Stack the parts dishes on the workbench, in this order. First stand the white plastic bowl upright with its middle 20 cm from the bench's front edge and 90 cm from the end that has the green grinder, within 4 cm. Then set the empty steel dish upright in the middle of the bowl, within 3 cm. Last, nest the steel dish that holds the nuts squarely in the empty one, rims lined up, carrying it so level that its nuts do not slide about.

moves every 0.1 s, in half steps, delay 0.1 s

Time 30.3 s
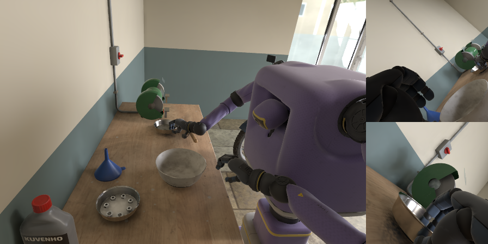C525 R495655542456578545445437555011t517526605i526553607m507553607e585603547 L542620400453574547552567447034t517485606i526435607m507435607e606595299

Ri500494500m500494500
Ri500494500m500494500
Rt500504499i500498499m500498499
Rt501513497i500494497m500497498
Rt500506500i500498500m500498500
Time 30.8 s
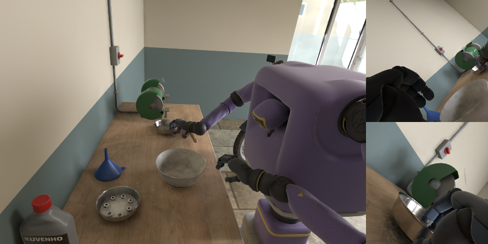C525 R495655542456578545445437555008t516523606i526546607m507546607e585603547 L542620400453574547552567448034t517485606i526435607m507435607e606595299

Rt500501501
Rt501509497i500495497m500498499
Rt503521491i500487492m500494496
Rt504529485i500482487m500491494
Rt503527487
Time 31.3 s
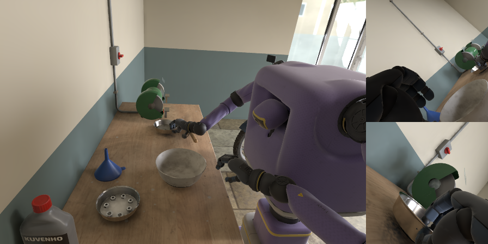C525 R495655542456578544445437555000t517530604i526544605m507544605e585603547 L542620400453574547552567448034t517485606i526435607m507435607e606595299

Rt503527487i500481488m500489495
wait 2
R505484492504498506500
R509472483509496511500
R516462469513492515500
R519456461515488517500 L502498498
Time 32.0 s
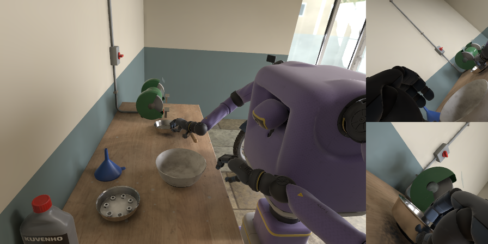C525 R495652540452575546446434552000t517531604i526544606m507544606e586603547 L542620400453574547552567447034t517485606i526435607m507435607e606595299

R522454449513484517500
R527454440511480513500
R529458428507476511500m500488493e505492508
R532462420505474508500
R532462418504472506500
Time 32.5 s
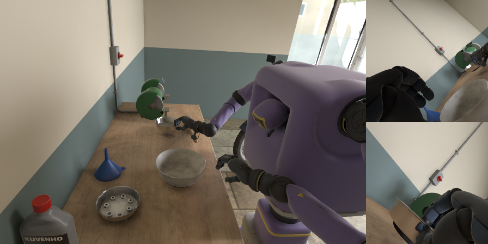C525 R501641525436564544448423536000t517531604i526544606m507544606e588602549 L542620400453574547552567447034t517485606i526435607m507435607e606595299

R534464416502470504500
R532464416502470504500
R532466416504470506500e496502498
R530472414502470506500e492506493
R528478414502470504500e493510489
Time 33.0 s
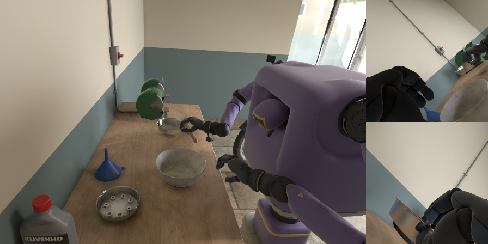C525 R509632502425560526443420520000t517531604i526544606m507544606e590601550 L542620400453574547552567448034t517485606i526435607m507435607e606595299

R529486412500468502500e495514486
R529492412500468502500e493516481
R529498412500470502500e492518479
R526498416500470502500e490516477
R522500423500472502500e488514479
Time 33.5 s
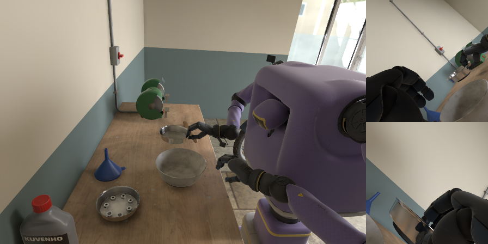C525 R516630477420559504441420503000t517531604i526544606m507544606e588605546 L542620400452574547552567447034t517485606i526435607m507435607e606595299

R519500429500474502500
R519502435500476502500m500487492
R517502439500478502500
R514502451500482502500
R511500463500486502500
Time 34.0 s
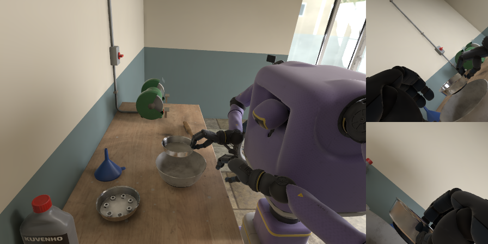C525 R520631458421559485442419489000t517531604i526544606m507544606e585609540 L542620400453574547552567448034t517485606i526435607m507435607e606595299

R507498480
hold
hold
R502496502498498502500
hold
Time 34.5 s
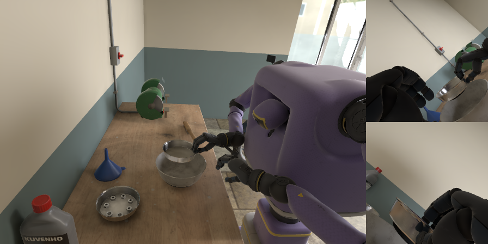C525 R521632452422559480443419485000t517531604i526544606m507544606e584611538 L542620400452574547552567448034t517485606i526435607m507435607e606595299

R502496500500500502500
hold
hold
R502508498500500500500 L479494492502496502500
R502518494500500498500e495504492 L451492482502490502500
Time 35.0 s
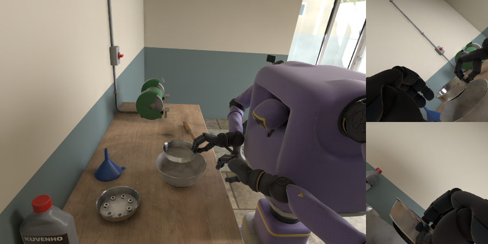C525 R521632452422559480443419485000t517531604i526544606m507544606e584611538 L542620400453574547552567448034t517485606i526435607m507435607e606595299

R503526490500500494500 L426492474502486502500
R501528488503500492500 L410494469502484502500
R503528490505500484500 L402498467502482502500e461504513
R500522494506500478500 L400502465502480502500
R498514496508500473500t503526487m500486491 L400510465502480502500
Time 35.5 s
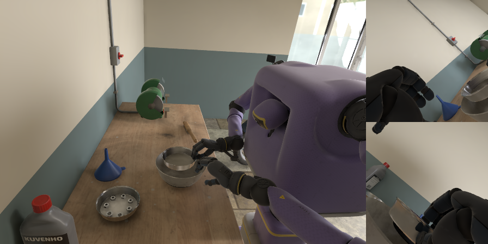C525 R521640450427566481436425483000t517531604i526544606m507544606e583612535 L521619393446572542557569456034t517485606i526435607m507435607e599596301

R498510498508500469500 L400516465502480504500
R498508500508498467500 L400522465500482504500
R498508500508498467500e468482498 L402526467500482502500
R498510500510500467500 L406532467502482502500
R498510498510500467500 L414534470502482502500
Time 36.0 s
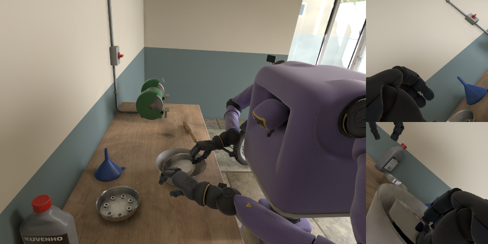C525 R521644450450585486417448478000t517531604i526544606m507544606e578610535 L493625383437571533563571467034t517485606i526435607m507435607e590602310

R498510498510500467500 L430532475500486502500
R498512500508500467500 L445524482500488502500
R496512500508500467500 L471514490
R496512498508500469500i500483489e465482483
R498510498508498473500
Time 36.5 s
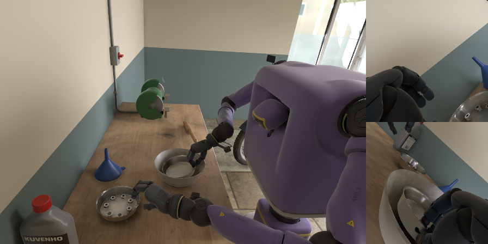C525 R520648449479598494406478475000t517530604i526542605m507542605e570606532 L476633378433570526565572475034t517485606i526435607m507435607e583609322

R498510500506498478500t502521492i500488493m500491495
R498506500503500486500t500508498i500496498m500497499
Rt500500499i500502500m500502500
R500498500t500498499i500504500m500504500
R498498500t500497499i500506500m500506500
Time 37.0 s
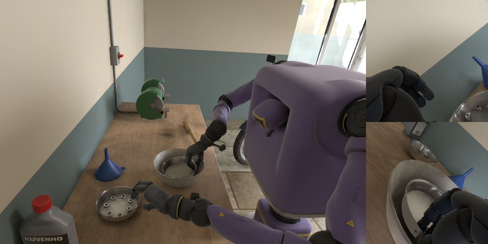C525 R520651449496600498403495475000t517528605i526542605m507542605e565604529 L476633378433570526565572475034t517485606i526435607m507435607e583609322

hold
hold
hold
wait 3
Rt500502499
L502496502
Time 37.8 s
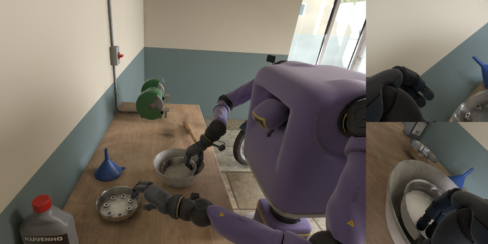C525 R519651449495600498403495474009t517523605i526548605m507548605e565604529 L476633377433570526565572475034t517485606i526435607m507435607e584609322

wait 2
Rt500502500 L502496500
hold
R504490500500500502500
R508478503500500506500
R512464503499500508500
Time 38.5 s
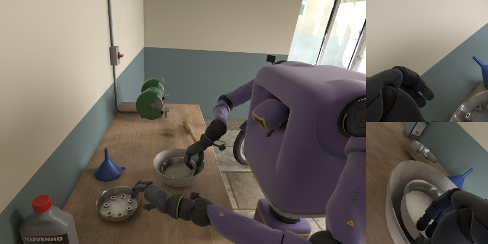C525 R519650449495600498403494475008t517525604i526548605m507548605e565604529 L476632378433570526565572475034t517485606i526435607m507435607e583609322

R516454505499500508500t500502499
R516448507497500510500t500490501i500515501m500515501
R517446511497500512500t500490501i500516501
R514448521497500516500i500514501m500514501
R509450535494500522500e517478543
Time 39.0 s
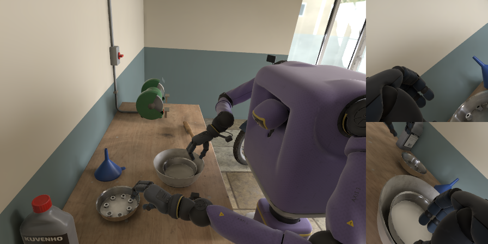C525 R523637451485599496405484475027t517518605i526561606m507561606e566602533 L476632378433570526565572475034t517485606i526435607m507435607e583609322

R502454550492500527500e530470558
R497456562490500531500
R497456570490500533500
R495456572491500535500
R495458570491500535500
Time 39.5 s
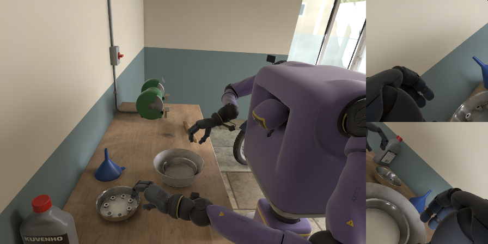C525 R522625466458590489413457477033t517516605i526564606m507564606e577594549 L476632378433570526565572475034t517485606i526435607m507435607e583609322

R495458566490500533500
R496464560492500529500
R496470550494502524500
R498480532495502516500
R499488514497500508500
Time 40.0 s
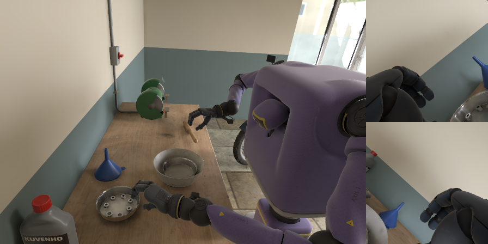C525 R520616482436576484427434481033t517515605i526564606m507564606e592582562 L476632378433570526565572475034t517485606i526435607m507435607e583609322

hold
R502498500
hold
L502504504
L497518514
L492534523
